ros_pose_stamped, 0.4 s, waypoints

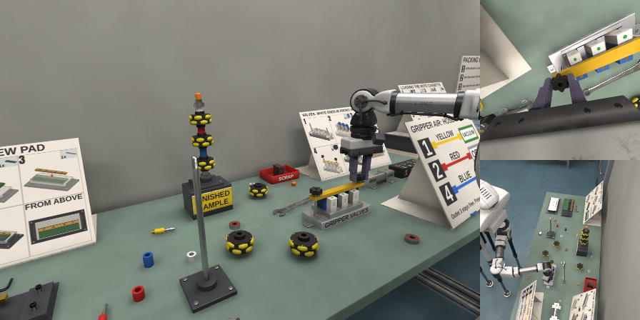R 714 -163 956, 1 0 -100, -2 100 0, 30. Base. Camera 82 354 1238, 93 -22 -28, -25 -97 -5
pose: {position: {x: 0.7136, y: -0.1629, z: 0.9563}, orientation: {x: -0.010, y: 1.000, z: 0.000, w: 0.003}}
gripper: {position: 0.0301}
base: {forward: 0.0000, left: 0.0000, turn_left: 0.000}

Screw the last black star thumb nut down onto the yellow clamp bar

pose: {position: {x: 0.7139, y: -0.1624, z: 0.9561}, orientation: {x: 0.152, y: 0.988, z: 0.000, w: 0.003}}
gripper: {position: 0.0007}
base: {forward: -0.0002, left: -0.0005, turn_left: 0.000}
